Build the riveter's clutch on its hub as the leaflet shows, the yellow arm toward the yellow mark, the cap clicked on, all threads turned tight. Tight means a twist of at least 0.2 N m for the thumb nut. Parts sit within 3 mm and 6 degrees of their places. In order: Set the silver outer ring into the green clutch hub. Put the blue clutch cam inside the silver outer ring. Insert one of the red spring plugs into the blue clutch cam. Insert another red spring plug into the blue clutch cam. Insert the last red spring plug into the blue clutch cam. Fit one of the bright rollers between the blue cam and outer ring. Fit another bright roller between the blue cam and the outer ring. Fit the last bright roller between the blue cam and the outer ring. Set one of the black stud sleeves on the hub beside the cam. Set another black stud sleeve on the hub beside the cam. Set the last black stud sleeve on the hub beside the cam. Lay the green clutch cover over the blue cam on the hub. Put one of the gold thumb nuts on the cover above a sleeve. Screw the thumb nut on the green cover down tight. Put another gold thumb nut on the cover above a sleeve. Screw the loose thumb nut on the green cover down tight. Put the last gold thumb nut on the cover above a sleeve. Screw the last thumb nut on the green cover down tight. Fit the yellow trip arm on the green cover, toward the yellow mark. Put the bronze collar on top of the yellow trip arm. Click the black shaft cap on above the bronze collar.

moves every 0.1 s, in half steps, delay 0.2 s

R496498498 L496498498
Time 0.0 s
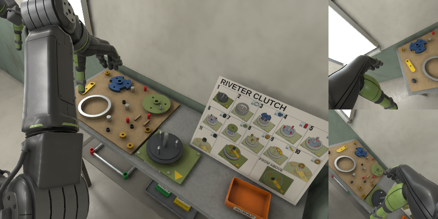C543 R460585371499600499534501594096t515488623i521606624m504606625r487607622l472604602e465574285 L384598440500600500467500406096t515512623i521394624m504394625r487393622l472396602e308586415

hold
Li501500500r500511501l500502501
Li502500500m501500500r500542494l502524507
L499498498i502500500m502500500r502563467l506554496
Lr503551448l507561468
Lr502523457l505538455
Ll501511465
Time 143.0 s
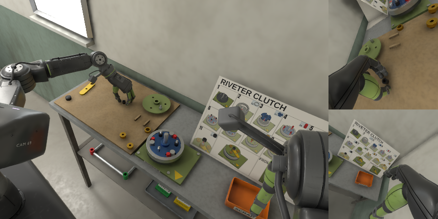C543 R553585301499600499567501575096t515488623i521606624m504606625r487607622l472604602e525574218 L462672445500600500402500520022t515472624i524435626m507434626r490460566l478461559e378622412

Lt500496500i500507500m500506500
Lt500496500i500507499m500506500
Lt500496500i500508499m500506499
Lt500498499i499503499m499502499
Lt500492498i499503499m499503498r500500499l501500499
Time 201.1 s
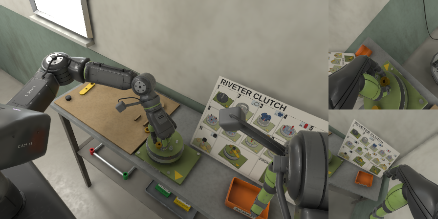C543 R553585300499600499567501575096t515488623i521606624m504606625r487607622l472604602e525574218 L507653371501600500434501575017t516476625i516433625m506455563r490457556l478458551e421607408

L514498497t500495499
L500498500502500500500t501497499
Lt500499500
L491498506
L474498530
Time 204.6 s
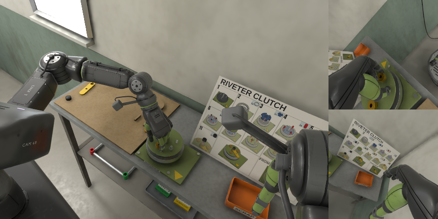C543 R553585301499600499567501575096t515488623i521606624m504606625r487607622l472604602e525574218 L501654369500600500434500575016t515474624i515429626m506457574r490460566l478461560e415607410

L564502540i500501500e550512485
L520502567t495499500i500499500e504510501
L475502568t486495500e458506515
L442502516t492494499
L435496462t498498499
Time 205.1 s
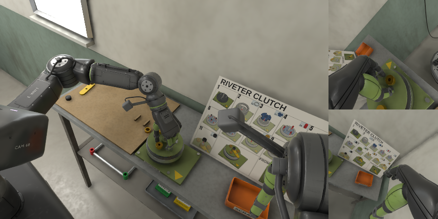C543 R553585300499600499567501575096t515488623i521606624m504606625r487607622l472604602e525574218 L507654376499600500434500575017t516476625i515432625m506457574r490460566l478461560e420608409

L469496431t499499500
L518496439i502513499
L556498486i501504500e561498481
L563502538i500501500e550504483
L522502567
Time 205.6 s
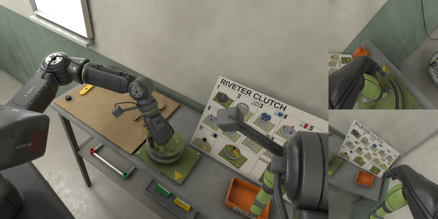C543 R553584300499600500567501575096t515488623i521606624m504606625r487607622l472604602e525574218 L507653367499600500435499576018t525477625i516433625m506457574r490460566l479461560e422607408

L477502568t486494499i499499500
L442500516t493494499
L435498462t499499500
L469498429e494484499
L518498439i503513499e542482485
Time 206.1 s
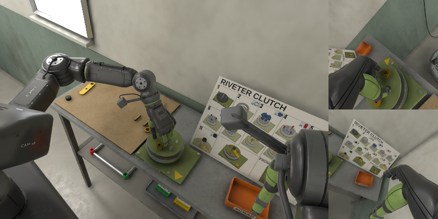C543 R554585301499600499567502575096t515488623i521606624m504606625r487607622l472604602e525574218 L502654373500600500434500575020t514474624i513421626m506457574r490460566l479461560e415608410

L557498488i501504500
L567500535i500501500
L545500538
L523500522t486492499
Lt490486498
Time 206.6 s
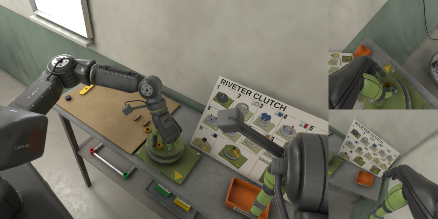C543 R552584301499600499566501575096t515488623i521606624m504606625r487607622l472604602e525574218 L511654371499600500434499575023t518483626i515432626m506457574r490460566l479461560e425608407

Lt495491498
L493498506t496494498i499498500
L474498532
L451498549t500501500e449502519
L432502518t500506502e437494519
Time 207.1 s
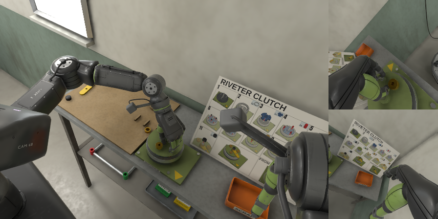C543 R553585300499600499567501575096t515488623i521606624m504606625r487607622l472604602e525574218 L510653372500600500435500576010t513467622i515427626m506457574r490460566l479461560e424609408

L434500467t503502501i500504499l500500499e448490513
L472500434t503503501i502509499e498488498
L522498440i502514499e544488485
L558498486i500504500l501500500e559500481
L561500538i499500500e548514486
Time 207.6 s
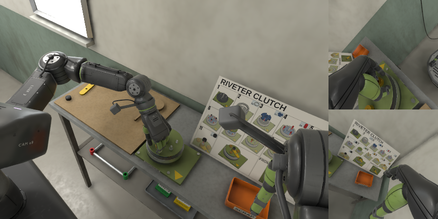C543 R553584300499600499567501575096t515488623i521606624m504606625r487607622l472604602e525574218 L503654366500600501434500576014t515473624i515432625m506457574r490460566l478461559e419606409

L520500565t494499500i500498500e504514501
L475500568t488495500e464514516
L442500516t492494499e442500518
L435498462t498498499
L469500431
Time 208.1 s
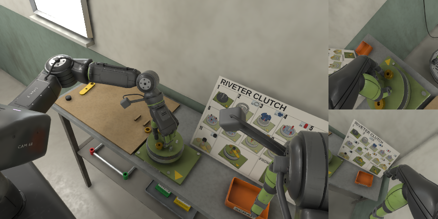C543 R554585301499600499567502575096t515488623i521606624m504606625r487607622l472604602e525574218 L503654375501600500434500575021t515475624i513421626m506457574r490460566l479461559e417608410

L518498439i502513499
L556498486i500504500
L564500540i500501500e550506483
L522500567t495499500
L477500568t488496501
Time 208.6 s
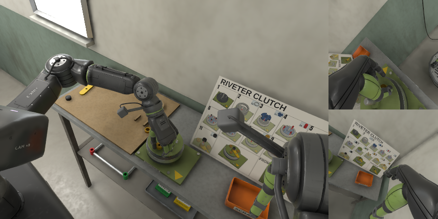C543 R552584300499600500567501575096t515488623i521606624m504606625r487607622l472604602e525574218 L508654368498600500435499576020t530479624i515432625m506457574r490460566l479461559e424608407

L442502516t492495500
L435498463t498499500
L469498431e494484499
L518498439i502513499e542482485
L556498486i500503500
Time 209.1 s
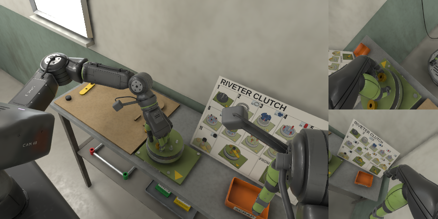C543 R553585301499600499567501575096t515488623i521606624m504606625r487607622l472604602e525574218 L501654369500600500434500575017t515475625i515429626m506457574r490460566l479461559e416607410

L562502540
L520500567i500499500
L475500568t489493500
L442500514t494494499e442498518
L431498465t498498500e444488514
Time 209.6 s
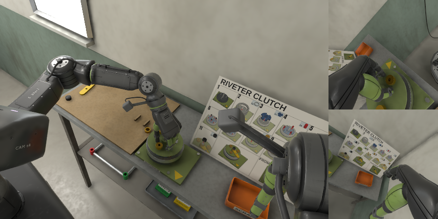C543 R553585300499600499567501575096t515488623i521606624m504606625r487607622l472604602e525574218 L507654376499600500434499575017t517476625i515432626m506457574r490460566l479461559e420610409

L444498459e465492507
L470498484i502514499e486498503
Li500505499e498500500
Li500501500
L505500495
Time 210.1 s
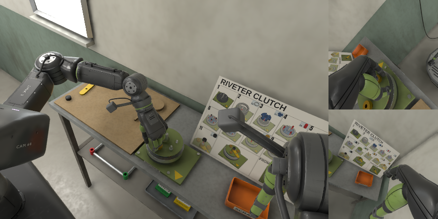C543 R552584300499600499567501575096t515488623i521606624m504606625r487607622l472604602e525574218 L497654371500600501434500575014t515474625i515433625m506457574r490460566l479461559e412608411

L523498471i500499500
L544498456
L561498489e559498481
L559498537e548504484
L518498566t494498499
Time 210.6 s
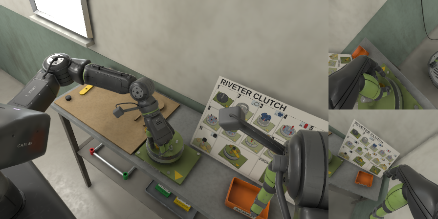C543 R553585300499600499567501575096t515488623i521606624m504606625r487607622l472604602e525574218 L506654366499600500435499576017t521477625i515432625m506457574r490460566l479461559e422607408

L476500570t488494499
L442502518t492494498
L437498462t498498499e448490513
L469498431t499500500e494484499
L518496439i502513499e538490488
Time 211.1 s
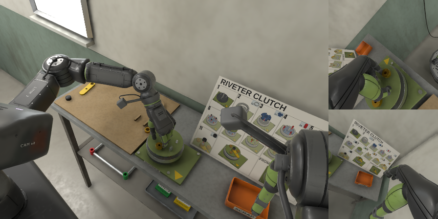C543 R554585301499600499567502575096t515488623i521606624m504606625r487607622l472604602e525574218 L502654373500600500434500575020t514474624i513421626m506457574r490460566l479461559e415608410

L556498486i500503500e559500481
L564502540e550508483
L520502567t494498500i500499500
L475500568t488495500
L442500518t490494499
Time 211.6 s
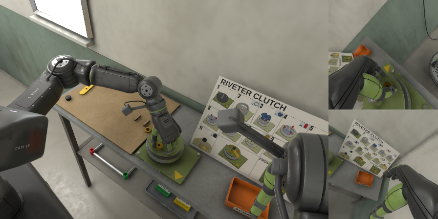C543 R553584300499600500567501575096t515488623i521606624m504606625r487607622l472604602e525574218 L509654373499600501434499575020t523479625i515432626m506457574r490460566l479461559e423608408

L436498466t498498500
L467496450
L504496462500502502500i503515499e525492493
L523494493500490500500i501509499e527486490
L520500508498478500500i500502500
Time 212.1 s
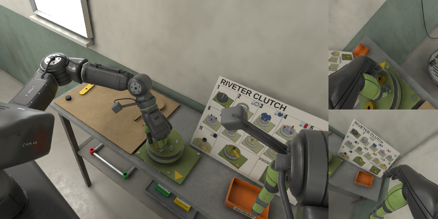C543 R553584300499600499567501575096t515488623i521606624m504606625r487607622l472604602e525574218 L502654370500600501434500575016t515474625i515431626m506457574r490460566l479461559e417608410

L508502509498472500500i499499500
L501498504500472500500
L496496501502472498500
L496496499502472498500
L496498499500472500500
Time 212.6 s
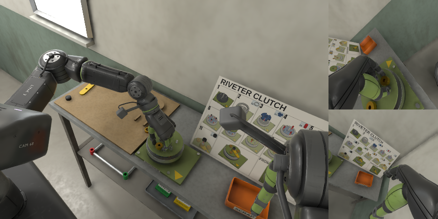C543 R553585301499600499567501575096t515488623i521606624m504606625r487607622l472604602e525574218 L505654371500600500417500556015t515474625i515432625m506457574r490460566l479461559e415604409

L498498498500474500500
L498498500500484500500e497478495
hold
hold
hold
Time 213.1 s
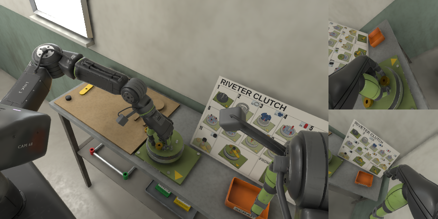C543 R553585300499600499567501575096t515488623i521606624m504606625r487607622l472604602e525574218 L505654371499600500409500541015t515474625i515432625m506457574r490460566l479461559e414599408

hold
hold
L496498501
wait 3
Lt500493500i500505500
L496498501500502500500
Li500501500
L498498500500502500500t501496499i501506499
L498500500500504500500t501488496i502514496m500500498r500500498l500499498
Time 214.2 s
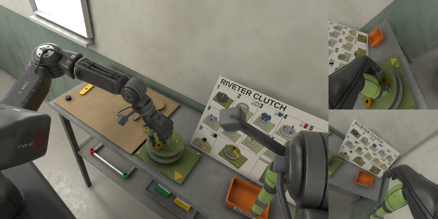C543 R553585300499600499567501575096t515488623i521606624m504606625r487607622l472604602e525574218 L505654371499600500409499542010t515470625i515433626m506457574r490460566l479461559e414599408

L498500500500506498500t502480493i504521493m500500497r500500497l500500497
L496498501500510498500t502478492i504522492m500500497
L496498499500516500500t502478492i503522492m500500497r500500497l501500498
L498498498500520500500m500500497r500500497l501499498
L498498498500522500500m500500497l501499498
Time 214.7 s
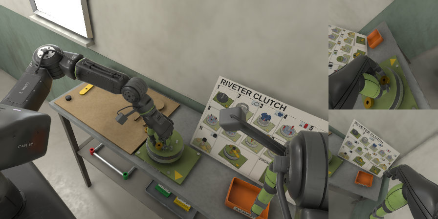C543 R553585301499600499567501575096t515488623i521606624m504606625r487607622l472604602e525574218 L505654371500600500413500549007t516468624i515435625m507457570r490460563l479461556e414602409

L498498498500522500500m500500497r500500497l500500498
L496498499500522500500t500479492m500500497l500500498
L495498497500524500500
L495498497500522500500t498480493m500500497r500499497l500499498
L495498497500516500500
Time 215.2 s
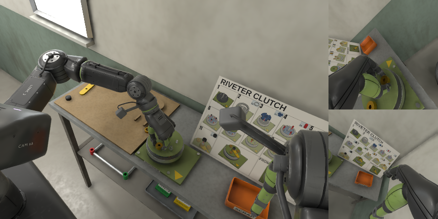C543 R553585301499600499567501575096t515488623i521606624m504606625r487607622l472604602e525574218 L505654372500600500424500565007t518468624i515435625m507457566r490460559l479460553e417606409

L496498499500500500500
Lt496480492m500499499r500499499l500499499
hold
hold
Lt495480493r499499499
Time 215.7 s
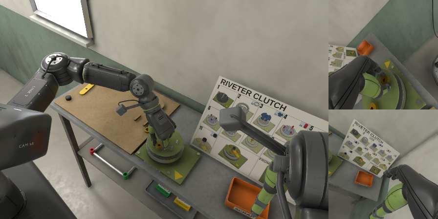C543 R553585300499600499567501575096t515488623i521606624m504606625r487607622l472604602e525574218 L505654372500600500428500569007t519468624i515435625m507456563r490459557l478459551e417607410

Lt495479492i504524491m500499500
L498498498500502500500t497470487i506532485
L498498498500504500500t497469486i506534484r500499500
L496498499500508500500t497468486
L496498499500510500500
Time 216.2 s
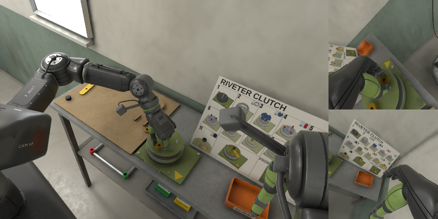C543 R553585300499600499567501575096t515488623i521606624m504606625r487607622l472604602e525574218 L505654372500600500428500570008t518468624i515435625m507455563r490458556l478458551e418608409

L496498499500512500500
L496498499500514500500
L496498499500512500500
L496498499500508500500
L496498499500506500500
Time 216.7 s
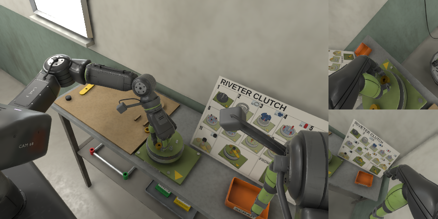C543 R553585301499600499567501575096t515488623i521606624m504606625r487607622l472604602e525574218 L505654372500600500435500576008t518468624i516435625m507455563r490457556l478458551e419609409

L496498499500506500500
L496498499500506500500
L496498499500508500500t495469486
hold
L496498499500506500500
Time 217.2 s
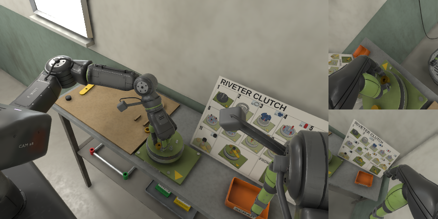C543 R553585301499600499567501575096t515488623i521606624m504606625r487607622l472604602e525574218 L505654372501600500439500579008t519468624i516435625m507455563r490457556l478458551e420610409

L496498499500506500500
L496498499500506500500
L496498499500508500500
L496498499500508500500
L496498499500506500500t494469486
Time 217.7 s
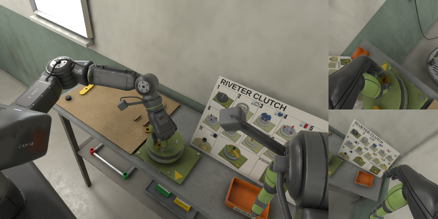C543 R553585300499600499567501575096t515488623i521606624m504606625r487607622l472604602e525574218 L505654372501600500442500581008t519468624i516435625m507455563r490457556l478458551e421611409

L496498499500506500500
L496498499500506500500
L496498499500506500500
L498498498500500500500
hold
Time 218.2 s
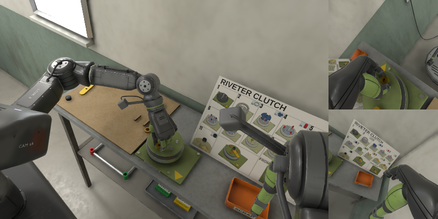C543 R553585301499600499567501575096t515488623i521606624m504606625r487607622l472604602e525574218 L505654372501600500445501584008t519468624i516435625m507455563r490457556l478458551e422612409

Lt493468486
hold
hold
Lt495472488i505530487
L496498501500500500500t497488496i502513496
Lt500501500i500499500
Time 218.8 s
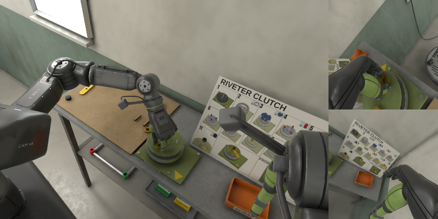C543 R553585300499600499567501575096t515488623i521606624m504606625r487607622l472604602e525574218 L505654372500600500444501583008t518468624i515435625m507455563r490457556l478458551e421611409

Lt500503500i501497500
Lt500505500i501496500
L498496500t498511500i501492500m500501504r500502503l500501503
L498482500t497509500i499493500m500501506r500503504
L495468503500498498500t497505500i499498500m500500506r500502506l501502506
L484468522500488498500m499500506
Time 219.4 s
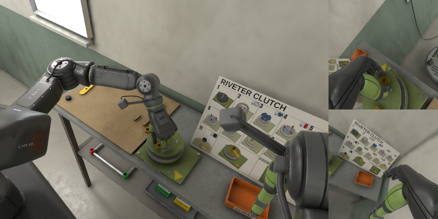C543 R553585300499600499567501575096t515488623i521606624m504606625r487607622l472604602e525574218 L505653372500600500444500583022t517478624i516426625m507456566r490459559l478459553e422611409

L472476543500476500500m499501505l500500503
L459490566500470500500m500500502r500500502l500500502e433488514
L449502580500466500500m500500502r500500502l500500502
L449508586500466500500r500500502
L449508586500466500500r500500502
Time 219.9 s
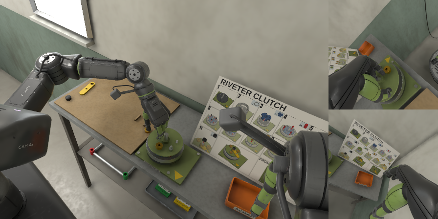C543 R553585301499600499567501575096t515488623i521606624m504606625r487607622l472604602e525574218 L497649385501600500427501568023t515479624i515427625m506456572r490460564l478461558e407608412

L449510586500466502500m500500501
L449510586500466502500e434502499
L449510586500464500500e438500497
L449506586502464500500e440504494
L446508585502466502500e450508494
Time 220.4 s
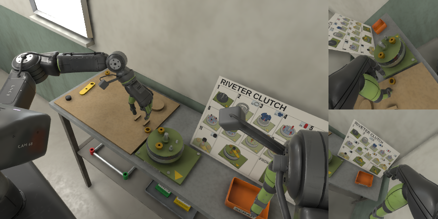C543 R553585301499600499567501575096t515488623i521606624m504606625r487607622l472604602e525574218 L483652409501600499409501540022t515479624i515427625m506456574r490460566l478461559e388610413

L449508586500466500500e456506493
L449510586500466500500
L451508586502466500500
L450508584500466500500
L452508582500466502500
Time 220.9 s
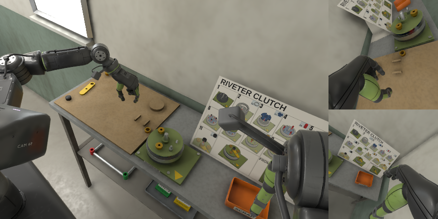C543 R553585301499600499567501575096t515488623i521606624m504606625r487607622l472604602e525574218 L467655436501600500400501505022t515479624i515427625m506456574r490460566l478461559e376613411

L451506580500466502500
L452506582502466500500e485496495
L452508582502466500500
L452508582502466500500
L451510580500464502500
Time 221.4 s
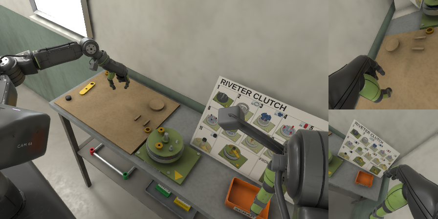C543 R553584301499600499567501575096t515488623i521606624m504606625r487607622l472604602e525574218 L455657457501600500403501475022t515479624i515427625m506456574r490460566l478461559e371614409

L454508581500464502500
L454506581502466502500
L454506581502466500500
L452508582502466500500e526498509
L453506577502466500500
